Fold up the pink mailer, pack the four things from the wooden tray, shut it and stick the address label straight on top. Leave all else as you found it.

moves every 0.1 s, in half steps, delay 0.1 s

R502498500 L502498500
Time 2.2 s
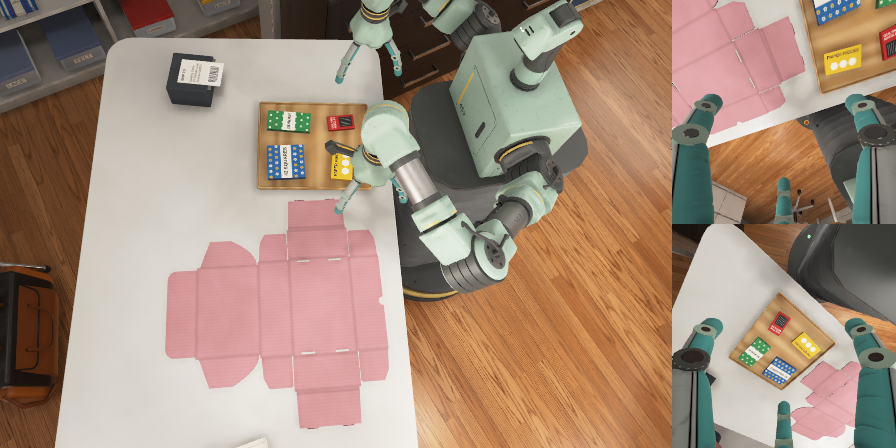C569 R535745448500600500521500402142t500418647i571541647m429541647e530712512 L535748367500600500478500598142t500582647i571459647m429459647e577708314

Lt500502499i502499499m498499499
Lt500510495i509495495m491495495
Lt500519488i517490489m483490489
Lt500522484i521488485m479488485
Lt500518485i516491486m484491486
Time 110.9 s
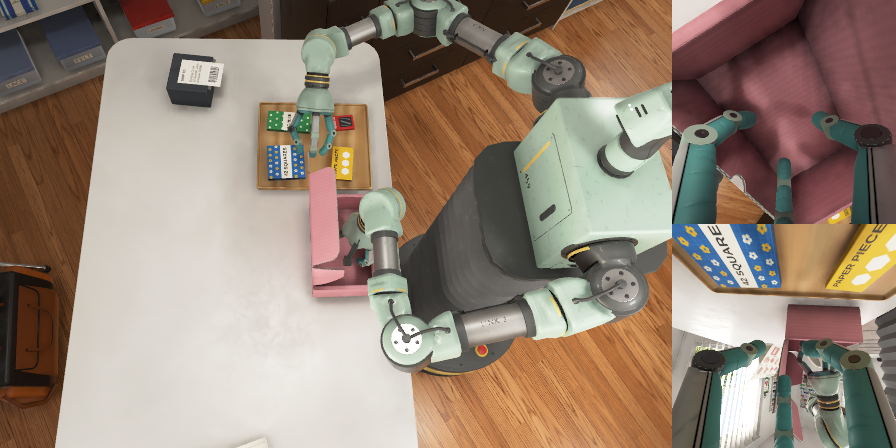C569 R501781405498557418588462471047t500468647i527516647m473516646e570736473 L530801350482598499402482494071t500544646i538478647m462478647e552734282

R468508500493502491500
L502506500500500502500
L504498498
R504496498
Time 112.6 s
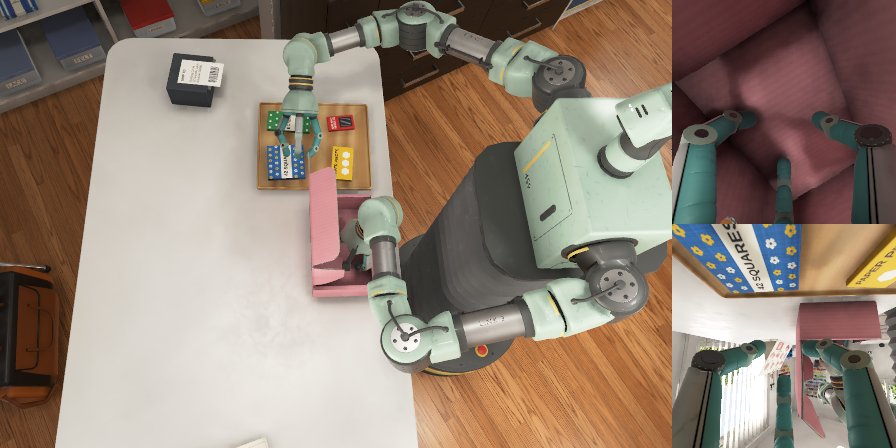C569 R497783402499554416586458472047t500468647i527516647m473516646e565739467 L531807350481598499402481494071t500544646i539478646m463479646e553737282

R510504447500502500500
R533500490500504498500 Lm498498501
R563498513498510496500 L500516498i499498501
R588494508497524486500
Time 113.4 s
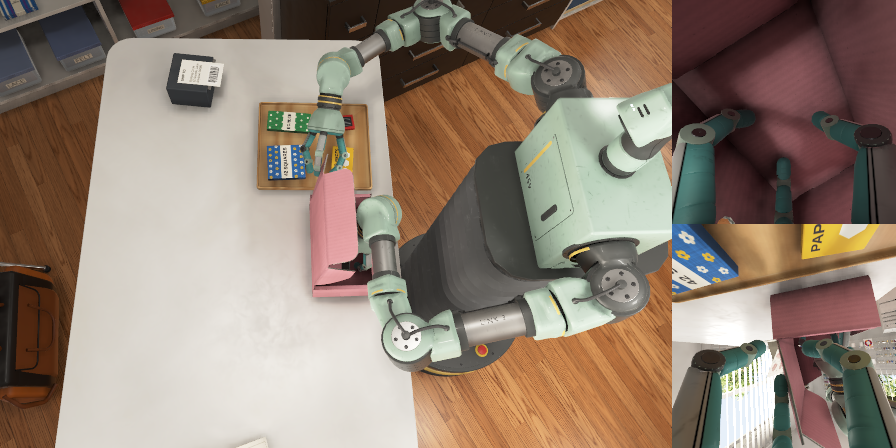C569 R514783392487552416571446455047t500468647i527516647m472510646e581740481 L531807350482598499402482494071t500544646i540478646m464479646e552737283

R544486425484544473500m499506501e503486508 Li496498502
R525486426486540475500m499507502 Lm495497502
R511488431484536477500m499508502
R497486432483536479500m499509502e472510476 Li496498501
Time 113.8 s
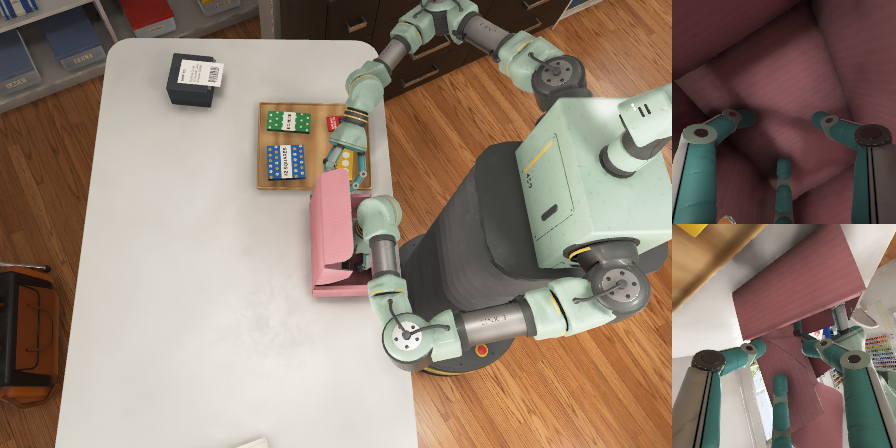C569 R521781381472549417547432444047t500468647i527516647m472512646e581737482 L531807350482598498402482494071t500544646i539478647m463479646e552737283

R487486435483534479500m499508501e478540466 Lm495497501
R470486440485532479500m498507501
R446488448487530483500
R438492463491522487500m497503501 Lm495497502
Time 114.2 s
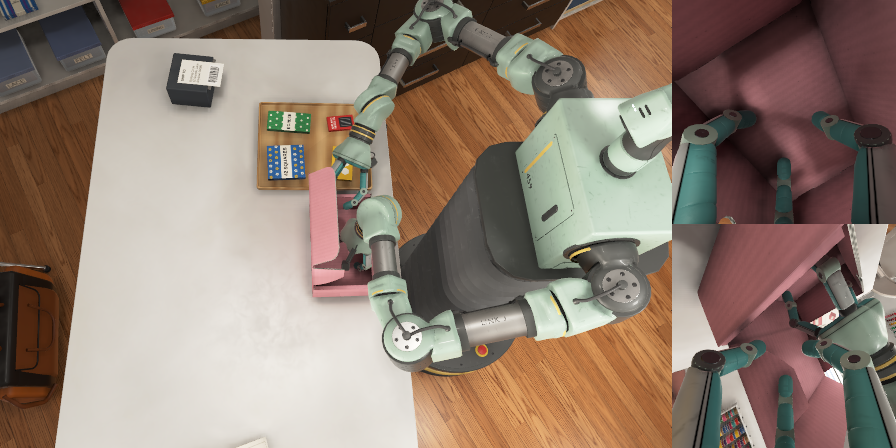C569 R518779371463545419528422444048t500468647i527516647m474519647e577744476 L530807350482598498402482494071t500544646i538478647m463478646e552737283

R455496479494514494500
Li497498501
R492498497m497500501 Lm495496502
Li497498501
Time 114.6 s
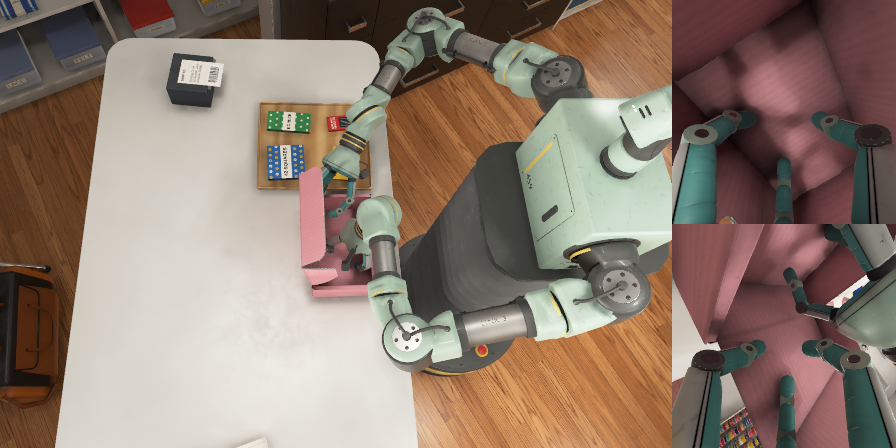C569 R511779367458544421521419445048t500468647i527516647m474520647e575747472 L530807350482598499402482494071t500544646i538478647m462478647e552737282

R500498498m496499501 Lm494496501
hold
Rm496498500
Rm495497500
Rm495497500
Rm495496500
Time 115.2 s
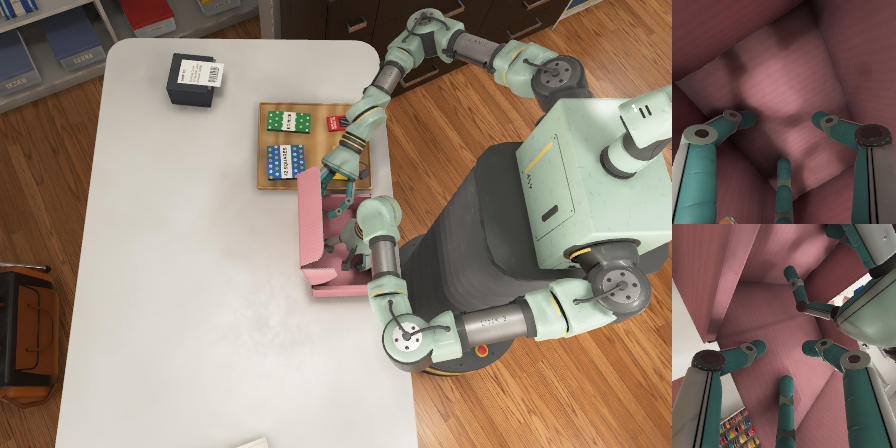C569 R511779367458544421521419445048t500468647i527516647m473519647e575747472 L530807350482598499402482494071t500544646i538478647m462478646e552737283

hold
R518500507502496502500m496497500
R547502521506486506500 Lm494496502
R564506537511476513500m498498501
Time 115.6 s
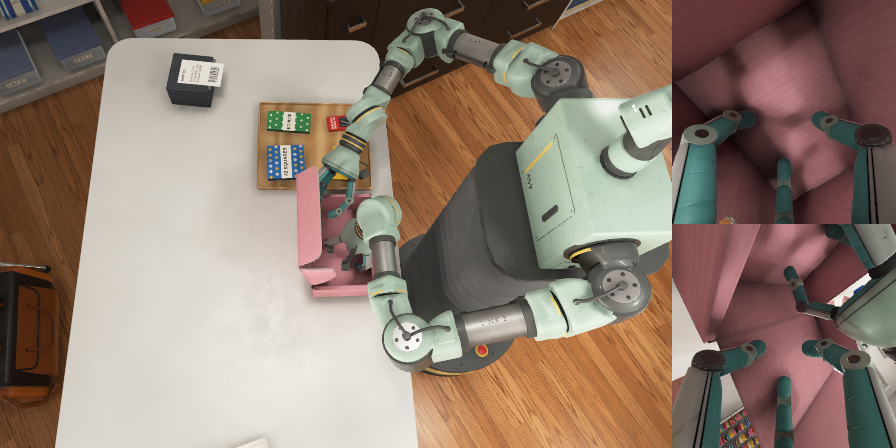C569 R512779368458544420522420444049t500468647i527516647m470516646e576746474 L530807350482598499402482494071t500544646i538478647m462478646e552737283

R553508550513470517500e521440546
R534508555515466519500
R518506557515466521500m501500500
R504506558514464523500e523496518
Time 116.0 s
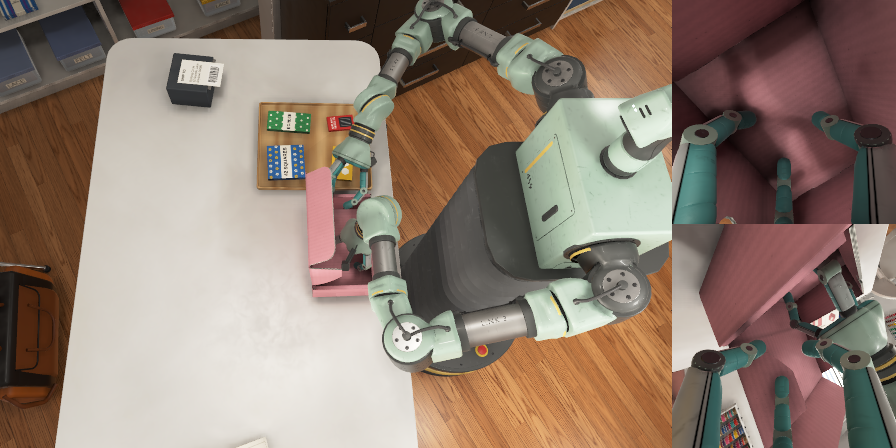C569 R521780376468547418538427444049t500468647i527516647m469514647e580737481 L530807350482598499402482494071t500544646i538478647m462478647e552737282

R489506563514460525500m502501500e524524508
R477506567514456527500e514536497
R480504553511464521500m502501500e505530492 Lm493495501
R488500531505476512500
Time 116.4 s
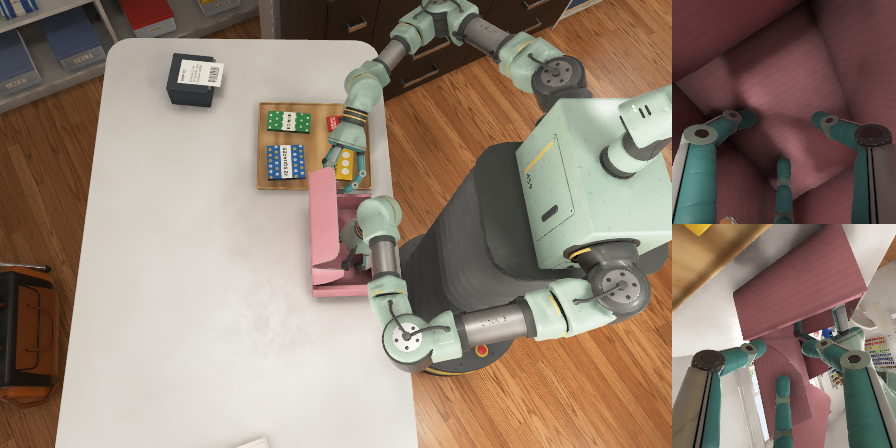C569 R519782387480550416560438449048t500468647i527516647m471515647e583741482 L530807350482598499402482494071t500544646i538478647m462478647e552737282

hold
hold
Li498498501
hold
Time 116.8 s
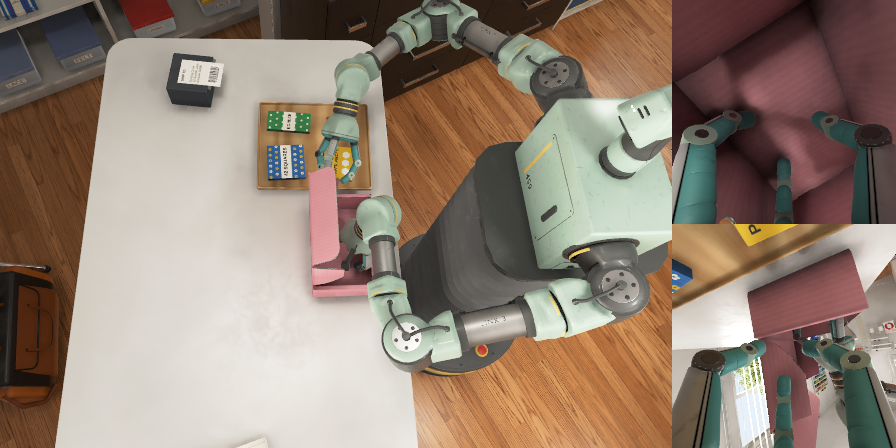C569 R518782390484550415565441453048t500468647i527516647m472516647e583742482 L530807350482598499402482494071t500544646i538478647m462478646e552737282

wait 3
R500500500
Lm493495502
hold
hold
R511490549504502498500t500499500i501500500m499501500 L504468498
R513484593510504495500t500491500i509505500m492505500 L506416498
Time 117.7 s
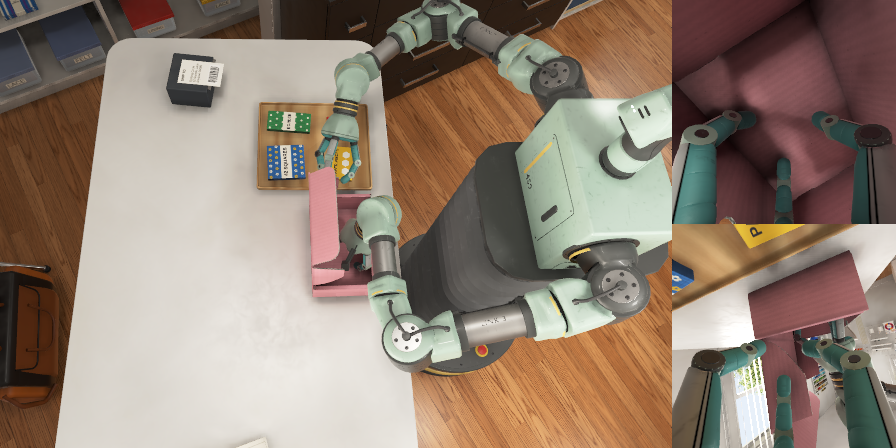C569 R518782390484550415565441453048t500468647i527516647m472516647e584742482 L530807350482598499402482494071t500544646i538478647m462478647e552737282

R488482609533512480500t500482500i516509500m485509500 L516372499i499500500m494496501
R456488587557520464500t500476500i521512500m480512500 L530354494502500502500i501502499m503502499
R418496552580532452500t500474500i523513500m477513500 L549372461510496503500i502502499m506504498
R390506526594542447500t500476500i523513500m476514499 L558398420520488503500
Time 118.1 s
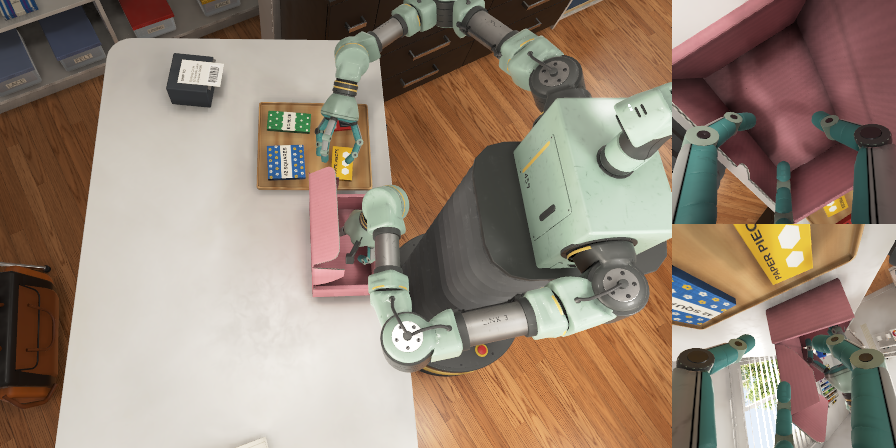C569 R515781407486568428554444437089t500446647i545526647m455526648e580731484 L533788350481598499402481494074t500544646i537477647m458475648e550723279

R377514509602550453500t500482500i520511499m480511499 L564426386528484502500
R376522501605554461500t500489500i512507499 L567446373532482502500
R398548501590548472500t500492499 L548458369532480498500
R428586503565534485500 L516464367533478492500
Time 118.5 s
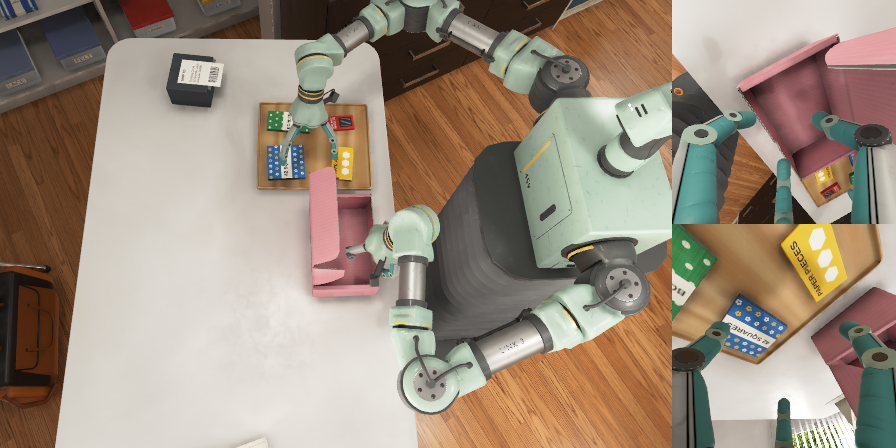C569 R496786410497597476521478405139t500423647i567539647m432539647e554720459 L543776333478597513403481482072t500544646i538478647m461477646e562723252

R462592505539520493500t500498499 L469470369529478486500
R486566503520510499500 L431476377526480480500
R496528502t500501500 L402482383522482477500
L392486386520484475500
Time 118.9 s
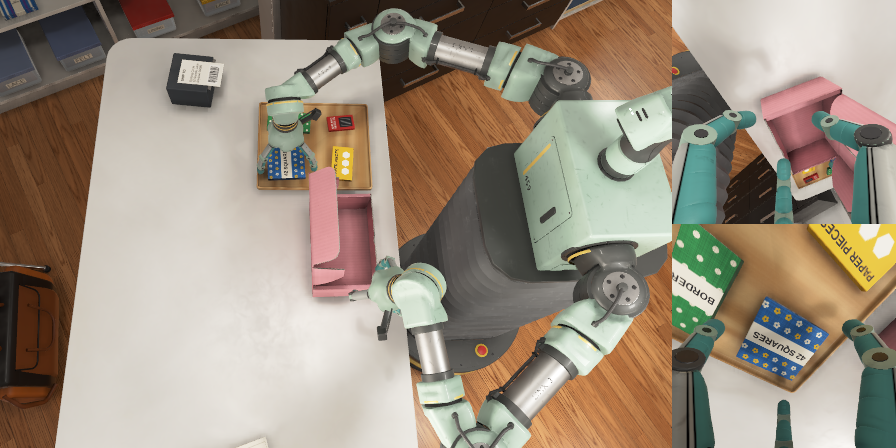C569 R489799411500600499509499400142t500421646i568539647m431539647e548724446 L538771312484595526405493469072t500544646i538478647m461477646e579724233

L410490407516486479500
L446492444
L480494476
hold
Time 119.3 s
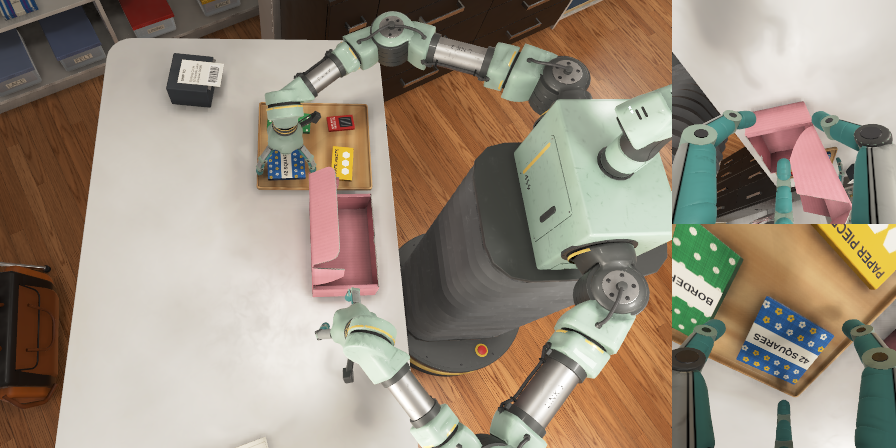C569 R488800411500600500508500400142t500421646i568539647m431539647e548724446 L524770298493594534408506462072t500544646i538478647m461477646e581723231

hold
hold
hold
hold
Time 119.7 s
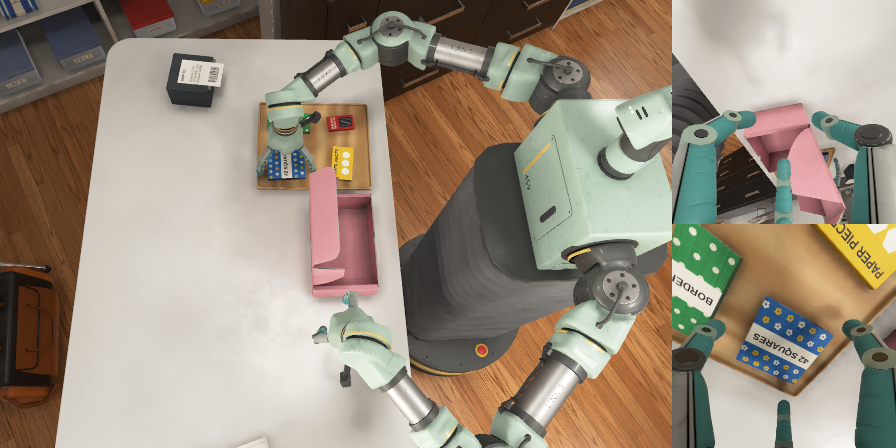C569 R489800411500600500508500400142t500421646i568539647m431539647e548724446 L524770298492594533408506462072t500544646i538478647m461477646e581723231

L502500504
R504498502
L504498506
hold
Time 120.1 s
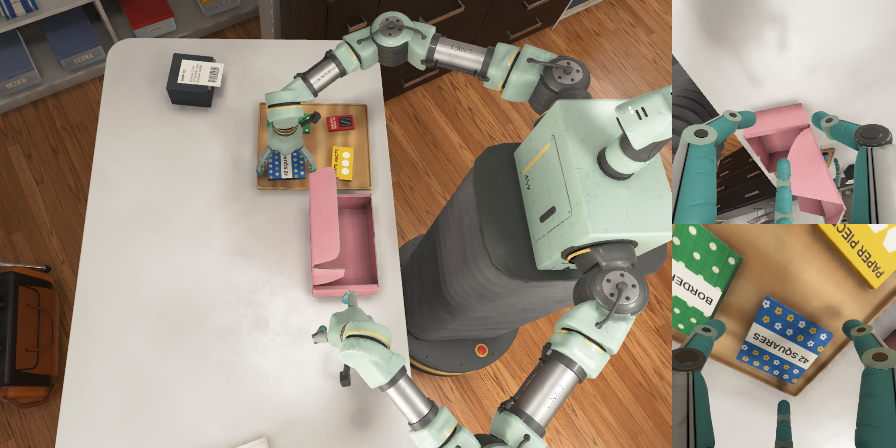C569 R489800411500600500508500400142t500421646i568539647m431539647e548724446 L524770298492594533408506462072t500544646i538478647m461477646e581723232

hold
hold
R502526500t500505500i496498500m503498500
R502548498t500512500i489494500m510494500
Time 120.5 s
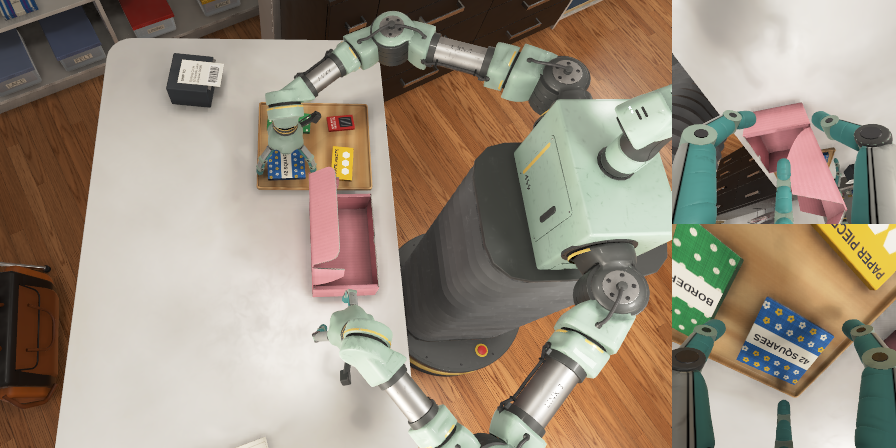C569 R489800411500600500508500400139t500423647i567539647m432539647e548724446 L524770298492594533408506462072t500544646i538478647m461477646e581723232

R502552498t500511500i490494500m510495500
R502532498t500508500i490494500m509495500 L502498500
Rt500505500i491495500m509495500
Rt500504500i500500499m508495500
